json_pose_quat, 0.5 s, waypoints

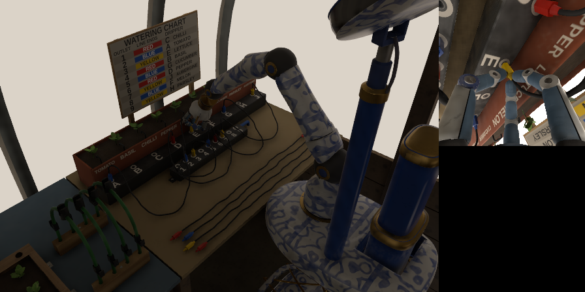R 688 -6 104, 53 0 -85, 85 0 53, 9, tips 0 -18 147, 10 4 144, -8 3 143. Base. Camera -322 887 1037, 55 -57 -62, -73 -68 -1
{"arm": {"position": [0.688, -0.006, 0.104], "rotation": [0.198, 0.679, 0.680, 0.196], "gripper": 0.009, "thumb": [0.000, -0.018, 0.147], "index": [0.010, 0.004, 0.144], "middle": [-0.008, 0.003, 0.143]}, "base": [0.000, 0.000, 0.000]}

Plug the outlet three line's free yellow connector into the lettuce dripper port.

{"arm": {"position": [0.689, -0.005, 0.092], "rotation": [0.197, 0.679, 0.680, 0.195], "gripper": 0.000, "thumb": [0.000, -0.019, 0.147], "index": [0.001, 0.000, 0.139], "middle": [0.002, -0.001, 0.138]}}
